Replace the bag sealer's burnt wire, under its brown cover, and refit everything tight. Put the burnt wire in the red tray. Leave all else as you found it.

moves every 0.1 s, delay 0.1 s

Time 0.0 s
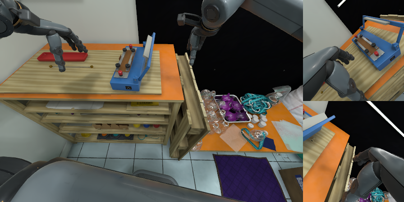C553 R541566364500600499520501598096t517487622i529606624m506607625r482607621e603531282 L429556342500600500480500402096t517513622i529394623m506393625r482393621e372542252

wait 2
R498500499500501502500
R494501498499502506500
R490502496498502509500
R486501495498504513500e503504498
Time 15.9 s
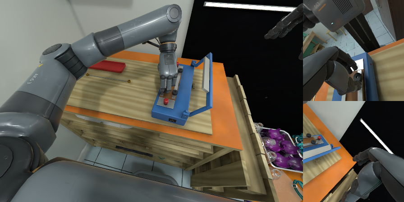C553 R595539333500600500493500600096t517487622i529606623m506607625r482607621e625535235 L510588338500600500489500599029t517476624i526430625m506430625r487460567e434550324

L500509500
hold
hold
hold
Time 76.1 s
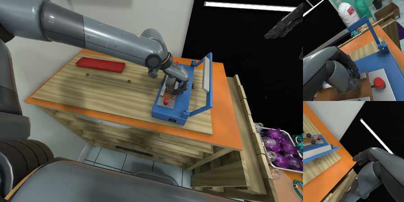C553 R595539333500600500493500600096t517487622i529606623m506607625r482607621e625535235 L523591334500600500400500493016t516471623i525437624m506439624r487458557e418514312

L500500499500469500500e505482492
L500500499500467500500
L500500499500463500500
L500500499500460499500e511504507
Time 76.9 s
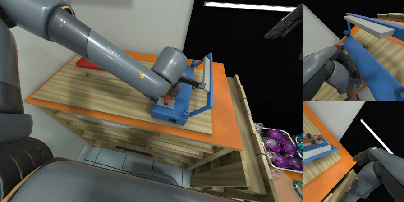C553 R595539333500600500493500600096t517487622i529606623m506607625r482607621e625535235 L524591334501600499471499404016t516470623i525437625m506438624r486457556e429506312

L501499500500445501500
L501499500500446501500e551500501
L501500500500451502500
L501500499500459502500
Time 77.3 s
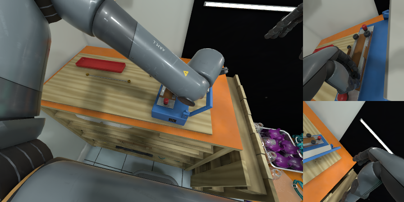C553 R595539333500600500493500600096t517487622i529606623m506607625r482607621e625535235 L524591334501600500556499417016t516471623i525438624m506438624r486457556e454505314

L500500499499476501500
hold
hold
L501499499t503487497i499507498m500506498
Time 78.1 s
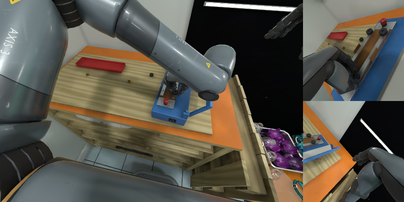C553 R595539333500600500493500600096t517487622i529606623m506607625r482607621e625535235 L524591334501600500570499429020t516472623i525435625m506436625r486457556e458507314

L500500500500533500500t500503500i500498500m500498500
L499499499500544500500t500504500i500497500m500497500
L499500499500551500500t500502500m500497499e455498499
L499500499500554500500
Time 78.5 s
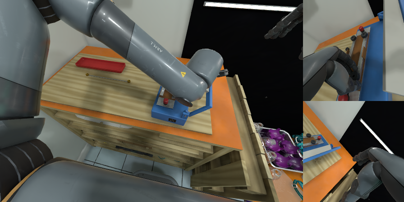C553 R595539333500600500493500600096t517487622i529606623m506607625r482607621e625535235 L524591334500600500515500401026t516475623i525433625m506433625r486457556e444505314

L499500499500555500500r500501504e447507496
L499500499500554500500t501500500i500499500m500499500r500502506
L499501499499552500500r500502507e457509492
L498500500499548499500r500501505
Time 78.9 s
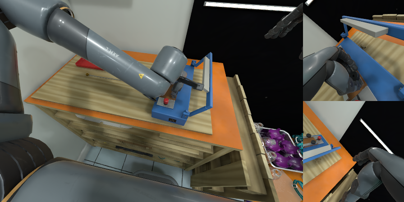C553 R595539333500600500493500600096t517487622i529606623m506607625r482607621e625535235 L524590333499600500438499422027t516475623i525432625m506432624r487459562e424508311

L499500501499543499500r500500504e485492489
L499500501499538500500
L500499502500532500500r500500502
L501499502500528499500e500504503
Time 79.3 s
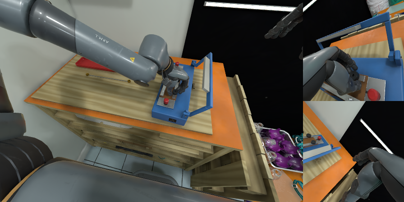C553 R595539333500600500493500600096t517487622i529606623m506607625r482607621e625535235 L523590333500600499405499469027t517475623i525431625m506431624r487459566e421504308

L500499501500527499500e492524511
L498501500500529500500e489541517
L498501500500535501500e494552521
L499500500500540500500e503554521
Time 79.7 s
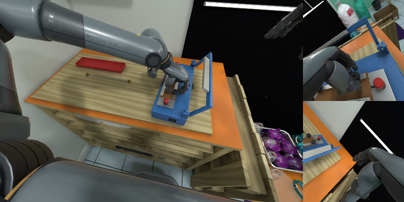C553 R595538333500600500493500600096t517487622i529606623m506607625r482607621e625535235 L523590333500600500401500515028t517475623i525431625m506431624r487460567e418520314

L500500500500546500500
L500500500500552500500
L501500500500554500500
L501501501500554501500e549514513
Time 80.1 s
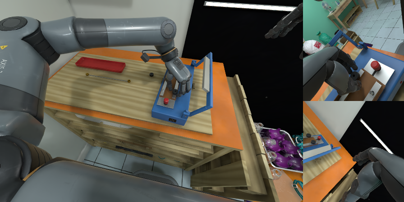C553 R595538333500600500493500600096t517487622i529606623m506607625r482607621e625535235 L523590334501600500430501571028t517475623i525431625m506431624r487460567e424533320

L500501501501550501500
L500500500501546501500e544499504
L500500500501531501500
L500500500501513501500
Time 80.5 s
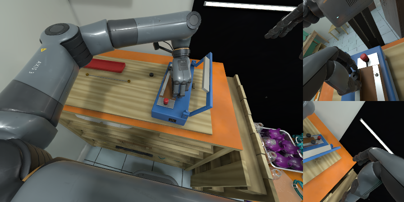C553 R595539333500600500493500600096t517487622i529606623m506607625r482607621e625535235 L523590334501600499496501600028t517475623i525431625m506431624r487460567e446537325

hold
L499500501
Lt500499500i500502500
Lt500495500i499506500m500504501
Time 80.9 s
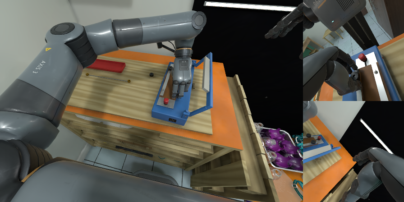C553 R595538333500600500493500600096t517487622i529606623m506607625r482607621e625535235 L523590334501600500499500600027t517475623i525432625m506431624r487460567e447537324

hold
Lt500496500i499506500m500505500
Lt500501500m500506500
Li500501500m500506500
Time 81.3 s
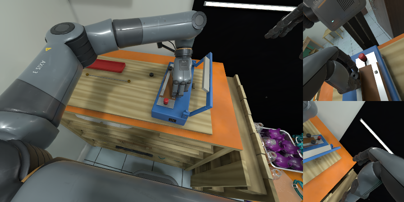C553 R595538333500600500493500600096t517487622i529606623m506607625r482607621e625535235 L523590334501600500499500600020t517472624i525437625m506436625r487460567e447537325

Lt500499500i500503499m500501500
Lt501490498i499506498m500502498r500500499
Lt501484496i499509497m500504497r500500497
L499500500500487500500m500506497
L499500500500469500500t502485496i499509497r500500497e474494499
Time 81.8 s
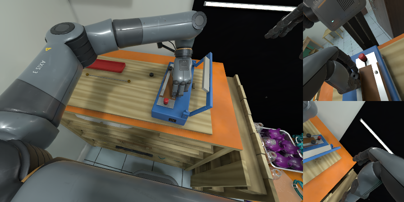C553 R595538333500600500493500600096t517487622i529606623m506607625r482607621e625535235 L523590334500600500497500600017t516472623i525438625m506438624r487460565e445537324

L499499500500456500500r500500497
L500499499500450500500t503483495i499510497m500507497r500500497e456489492
L500500499500447500500t503481494i499511496m500509496r500500497
L500500500500445499500t503480494r500500497e457477483
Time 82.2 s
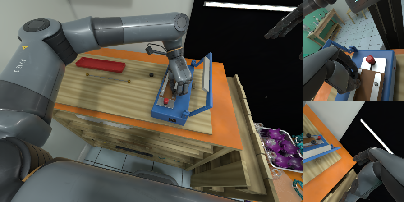C553 R595539333500600500493500600096t517487622i529606623m506607625r482607621e625535235 L523590334499600500435499576016t516471623i525438625m506438624r487459561e427532321

L500499500500448499500i499512496
L500500500500453499500r500499498e478463480
L500500500500458499500r500499498e493452479
L500499500501465500500e506449479
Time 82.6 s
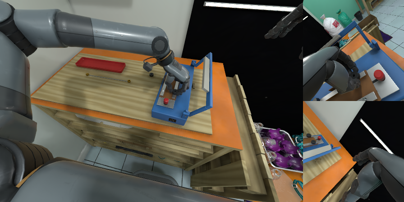C553 R595539333500600500493500600096t517487622i529606623m506607625r482607621e625535235 L523591334500600499401500511016t516471623i525438625m506438624r487459558e418516313

L500499500501470500500e511458482
L500500500500472500500t504481494r500499499
L499500499500470500500
L500500499500466500500
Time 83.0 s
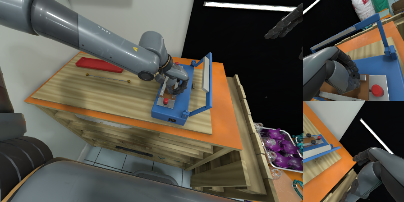C553 R595539333500600500493500600096t517487622i529606623m506607625r482607621e625535235 L523590334500600499404499471016t516471623i525439625m506438624r487458557e421504308

L500500499500463499500
L500500499500458499500e515502507
L501500500500451500500
L501500500500447500500e543491507
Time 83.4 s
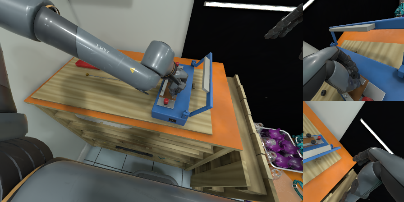C553 R595539333500600500493500600096t517487622i529606623m506607625r482607621e625535235 L524590333501600499442499419016t516471623i525438625m506438624r486458556e427505311

L501500500500445501500
L501500500500445501500e554493503
L500500500500445501500
L500500500500448501500
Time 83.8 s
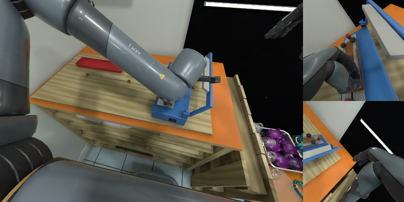C553 R595539333500600500493500600096t517487622i529606623m506607625r482607621e625535235 L524590334501600499520499402016t516471623i525439625m506438624r486458556e448502313

L500500499500453501500e540505499
L500499499499466501500
L501497499499484501500
L500496499
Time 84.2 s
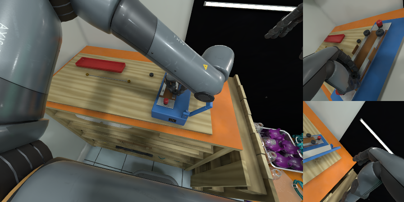C553 R595539333500600500493500600096t517487622i529606623m506607625r482607621e625535235 L523590334501600500572499430016t517471623i525439625m506438624r486458556e459504312

hold
hold
hold
L500490500500502500500
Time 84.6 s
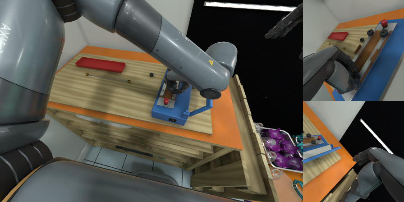C553 R595538333500600500493500600096t517487622i529606623m506607625r482607621e625535235 L524589334501600500572499431016t517471623i525439625m506439624r486458556e459504312

L497480502500506500500
L488477511500516500500
L480479522500526500500
L472487531500532500500e444496497
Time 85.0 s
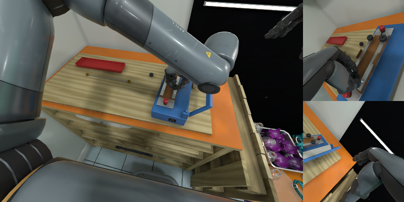C553 R595539333500600500493500600096t517487622i529606623m506607625r482607621e625535235 L521583336500600500563500423016t517471623i525439625m506439624r486458556e453501311

L468496535500536500500e437504495
L468503536500538500500e436513493
L467507536500538500500e439518490
L468511535500537500500e446520488
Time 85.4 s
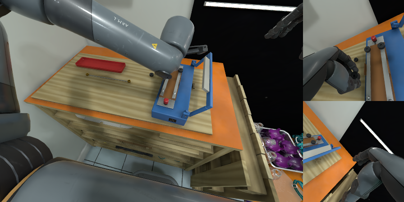C553 R595539333500600500493500600096t517487622i529606623m506607625r482607621e625535235 L509580351500600499515499401016t517471623i525439625m506439624r486458556e427502309

L468514535500537500500e454521487
L469517535500537499500e465519488
L470519534500536499500e476515491
L473519529500532499500e488511497
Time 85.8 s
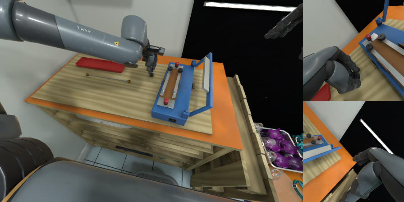C553 R595539333500600500493500600096t517487622i529606623m506607625r482607621e625535235 L494586368500600499453499412016t517471623i525439625m506439624r486458556e405512303

L477518525500527500500
L480517524501525500500
L481521523501526500500e499525511
L481525522501527500500e497540514
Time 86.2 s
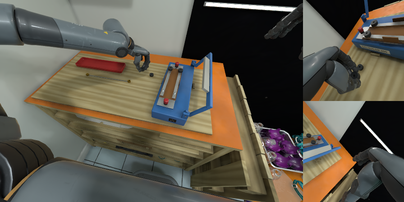C553 R595539333500600500493500600096t517487622i529606623m506607625r482607621e625535235 L485594378500600499424500434016t517471623i525439625m506439624r486458556e404516305

L483528518500525500500e501540515
L488528512500520500500
L494525506501513500500
L498519502501506500500
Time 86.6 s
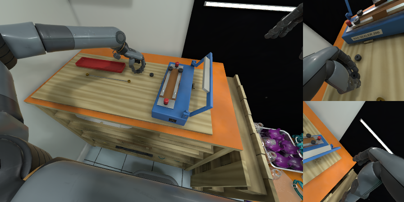C554 R595539333500600500493500600096t517487622i529606623m506607625r482607621e625535235 L478607386501600499406500467016t517471623i525439625m506439624r486458556e406533311

L500512500
L500505499500501500500
hold
L500500500
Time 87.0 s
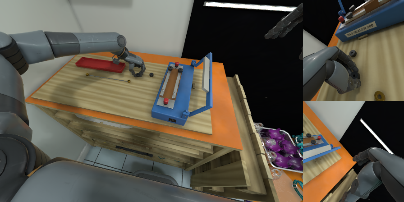C553 R595539333500600500493500600096t517487622i529606623m506607625r482607621e625535235 L477611386501600500404501470016t517471623i525439625m506439624r486458556e406535312

hold
Lt501490498i500505499m500504499
Lt501500500i500501500m500501500
Lt500501500i500499500m500499500
Lt500501500i500499500m500498500
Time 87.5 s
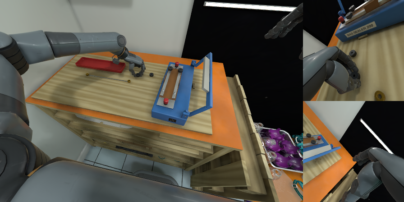C553 R595539333500600500493500600096t517487622i529606623m506607625r482607621e625535235 L477611386501600500404501470018t517472624i525438625m506438624r486458556e406535312

Lt500501500i500498500m500497500
Lt500502500i500497500m500497500
Lt500505500i501493500m500495500r500501504
Lt500503500r500502506
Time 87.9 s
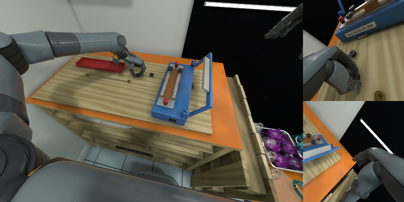C553 R595539333500600500493500600096t517487622i529606623m506607625r482607621e625535235 L477611386501600500404501470022t517474624i525436625m506435624r486458556e406535312

Lt500501500i500497499m500497500r500502507
Lr500501506
L500495500m500499500r500500504
L500487500
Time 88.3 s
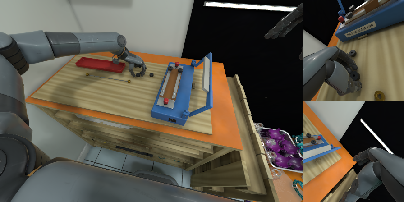C553 R595539333500600500493500600096t517487622i529606623m506607625r482607621e625535235 L477611386501600500404501470029t517477624i526431624m506431624r487460565e406535312

L503480499500502500500r500500501
L510478498500507500500r500500501
L520477496500513500500
L531473493500519500500e521495512
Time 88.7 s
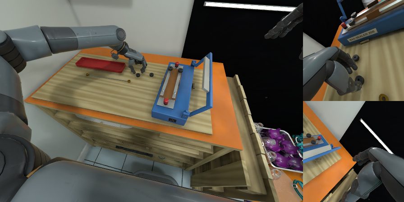C553 R595539333500600500493500600096t517487622i529606623m506607625r482607621e625535235 L479604386501600500403501475030t517477624i526431624m506430624r487460566e407534312

L540470491500524500500e530495516
L545470490500526500500e537498518
L548471489500528500500
L549474488500528500500
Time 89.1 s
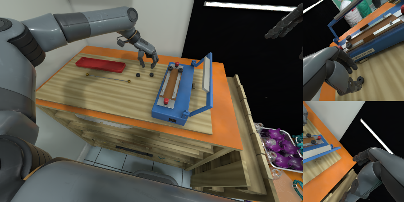C553 R595538333500600500493500600096t517487622i529606623m506607625r482607621e625535235 L496591382501600500400501509030t517477624i526431624m506430624r487460567e419532318

L548479488500527500500
L544485490500524501500
L535494492500519501500e550501504
L521505495500512500500e533502501
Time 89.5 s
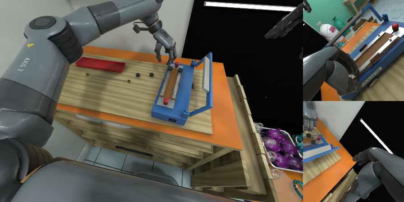C553 R595539333500600500493500600096t517487622i529606623m506607625r482607621e625535235 L518581377500600500414500551030t517476624i526431624m506430624r487460567e447533324

L509508497500507500500
L502504499
hold
hold
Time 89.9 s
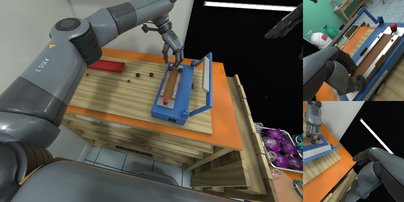C553 R595538333500600500493500600096t517487622i529606623m506607625r482607621e625535235 L522584376500600500419500559030t517476624i526431624m506430624r487460567e452534324

hold
L500505500
L500511500
L500513500
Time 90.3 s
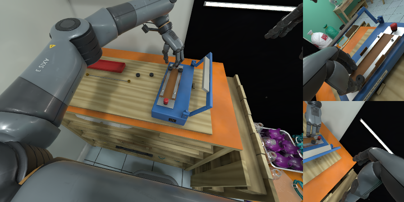C553 R595539333500600500493500600096t517487622i529606623m506607625r482607621e625535235 L522584376500600500419500559030t517476624i526431624m506430624r487460567e451535324

L499512501
L499511500
L500509500
L500505500
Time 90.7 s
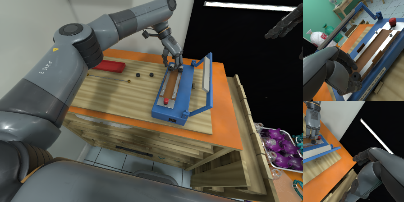C553 R595539333500600500493500600096t517487622i529606623m506607625r482607621e625535235 L522590376500600500419500559030t517476624i526431624m506430624r487460567e451538324

hold
L500502500500500500500
hold
Lt500497500i500501501m500502501
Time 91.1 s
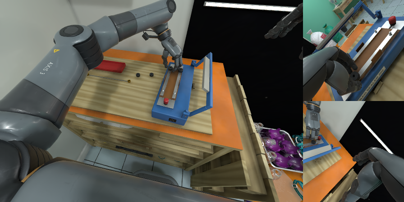C553 R595538333500600500493500600096t517487622i529606623m506607625r482607621e625535235 L522591376501600500419501559029t517476624i526431624m506431624r487460567e451538325

Lt500494500i500503501m500504501
Li500504500m500505500
Lt500495500i499507500m500506500
Lt500500499i499506500m500506500
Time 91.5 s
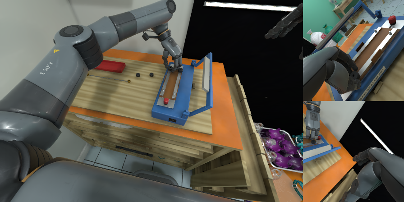C553 R595539333500600500493500600096t517487622i529606623m506607625r482607621e625535235 L522591376500600500419500559021t517472624i525434625m506435625r487460567e451538324

Lt500501500i499506500m500501500
Lt501491498i500504498m500504498
Lt503475492i499509496m500509495r500500497
Lt504465486i499515494m500515493
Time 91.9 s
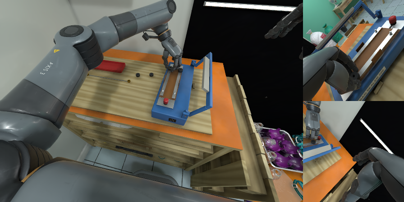C553 R595538333500600500493500600096t517487622i529606623m506607625r482607621e625535235 L522591376500600500419500559017t517471624i525438625m506438625r487460567e451538325

Lt503473490i499513496m500512495r500500497
L500499500500498500500m500512494r500500497
L501499500500489500500t504474490i499514495m500513494r500500497
L501499500500476500500t504473489r500500497e468491499
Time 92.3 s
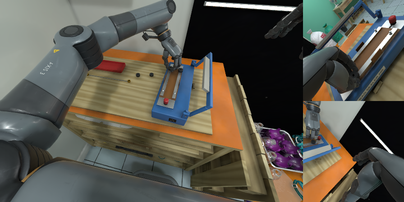C553 R595539333500600500493500600096t517487622i529606623m506607625r482607621e625535235 L522591376500600500417500556015t516469623i525438625m506438624r487460562e448538325

L500499500500462500500t504471488i499515494m500514494r500500497
L500499500500452500500t504469487i499516494m500514493e454470489
L501499500501453500500t504466485i499518493m500516492r500499497
L501499500501458500500t504465483i498519492m500517491
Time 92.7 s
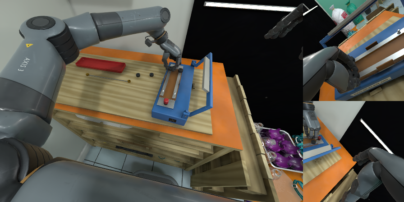C553 R595539333500600500493500600096t517487622i529606623m506607625r482607621e625535235 L523591376499600499400500509014t517469623i525438625m506438624r487460559e434531323

L501499500500462499500
L501499500500465499500r500499499e506459486
L501498500500467499500
L500499500500469499500
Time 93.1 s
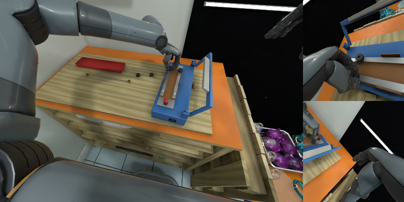C553 R595539333500600500493500600096t517487622i529606623m506607625r482607621e625535235 L523592376500600500415500447014t516468623i525438624m506438624r487458557e433510316

L500499500500466500500e508490496
L500499500500462500500e504505503
L500499501500459499500
L500499501500453500500
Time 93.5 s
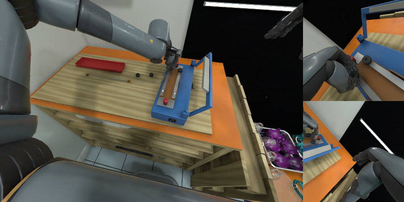C553 R595539333500600500493500600096t517487622i529606623m506607625r482607621e625535235 L523591375500600499454500411014t516468623i525438624m506438624r487458557e437508315

L500499501500447500500e539496501
L500499501500446500500
L500499501500446500500
L500499501500445500500e550512499
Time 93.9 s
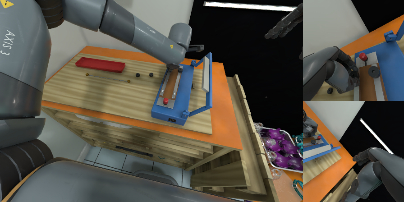C553 R595539333500600500493500600096t517487622i529606623m506607625r482607621e625535235 L523592376501600500530499405014t516468623i525438624m506438624r487458557e455509316

L499499500500448500500
L499499500500457500500
L499499499499469500500
L499499499499484500500t507465484r500499500
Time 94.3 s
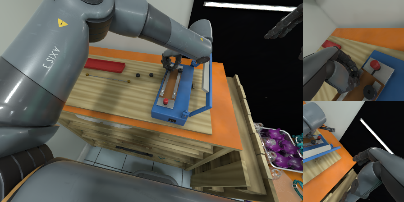C553 R595539333500600500493500600096t517487622i529606623m506607625r482607621e625535235 L523592376501600500585499447014t516468623i525438624m506438624r487458557e471517315

L499499499500495501500
hold
L499499499500500500500
Lt503473489i499514495m500513494
